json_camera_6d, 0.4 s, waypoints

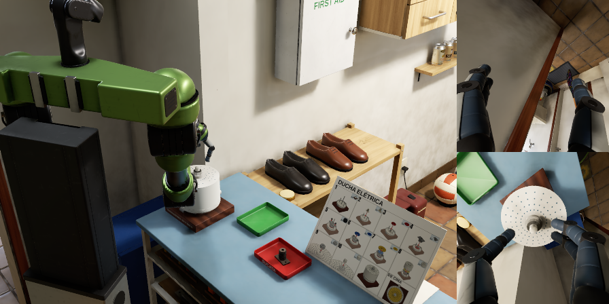R -117 30 2017, 2 86 52, -97 15 -20, 58, tips 0 -38 145, 12 37 146, -12 37 146. L -836 -43 2184, -19 56 81, -37 72 -59, 126, tips 0 75 145, 12 -74 147, -12 -74 147. Base. Camera 2129, -2 -87 -49
{"right": {"position": [-0.117, 0.030, 2.017], "rotation": [0.246, 0.496, -0.833, -0.969, 0.147, -0.199], "gripper": 0.058, "thumb": [0.000, -0.038, 0.145], "index": [0.012, 0.037, 0.146], "middle": [-0.012, 0.037, 0.146]}, "left": {"position": [-0.836, -0.043, 2.184], "rotation": [0.909, 0.411, -0.065, -0.368, 0.720, -0.588], "gripper": 0.126, "thumb": [0.000, 0.075, 0.145], "index": [0.012, -0.074, 0.147], "middle": [-0.012, -0.074, 0.147]}, "base": [0.000, 0.000, 0.000]}

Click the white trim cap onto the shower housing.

{"right": {"position": [-0.108, 0.069, 1.933], "rotation": [0.270, 0.537, -0.799, -0.962, 0.194, -0.194], "gripper": 0.060, "thumb": [0.000, -0.039, 0.145], "index": [0.012, 0.038, 0.146], "middle": [-0.012, 0.038, 0.146]}, "left": {"position": [-0.836, -0.044, 2.183], "rotation": [0.909, 0.412, -0.064, -0.368, 0.721, -0.587], "gripper": 0.126, "thumb": [0.000, 0.075, 0.145], "index": [0.012, -0.074, 0.147], "middle": [-0.012, -0.074, 0.147]}, "base": [0.000, 0.000, 0.000]}
